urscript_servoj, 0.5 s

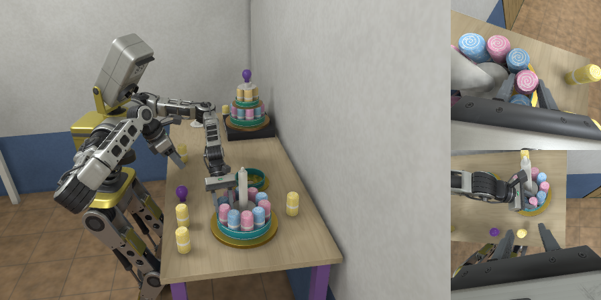R joints 111 74 -70 135 -74 90 38, 337 -216 1123, 42 23 -88, 47 -88 0, 51. L joints 85 3 -99 79 -101 40 11, 476 -182 904, 22 -61 -76, -94 -35 0, 44. Torso joints 392. Base. Camera 651 -1176 1707, -14 86 -48, 99 14 -5
servoj([1.9376, 1.2889, -1.2299, 2.3610, -1.2904, 1.5690, 0.6548]) # right
rq_move(137) # right
servoj([1.4753, 0.0461, -1.7237, 1.3798, -1.7644, 0.7060, 0.1963]) # left
rq_move(153) # left
set_torso([0.392])
set_base([0.000, 0.000, 0.0000])

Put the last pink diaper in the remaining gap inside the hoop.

servoj([1.4781, 0.0482, -1.7203, 1.3803, -1.7595, 0.7095, 0.1921]) # left
rq_move(118) # left
set_base([0.000, 0.000, 0.0001])
